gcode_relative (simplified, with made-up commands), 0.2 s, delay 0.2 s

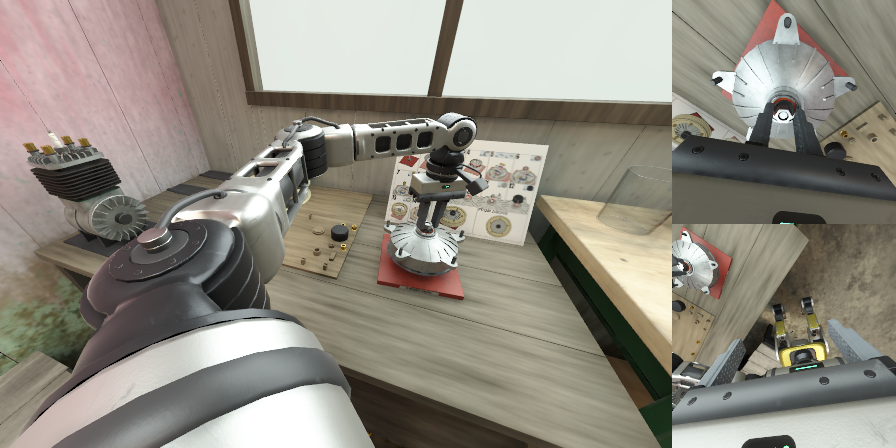R 340 25 488, 0 0 -100, 0 -100 0, 110. L 507 353 140, 0 0 -100, -94 34 0, 27. Base. Head 60 34. Camera 85 76 447, 42 71 -57, 86 -51 0

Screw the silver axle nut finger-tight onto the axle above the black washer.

T2 G91 G1 X-0.2 Y0.2 Z0.5 A0.1 B0.1 C23.9 S27.0
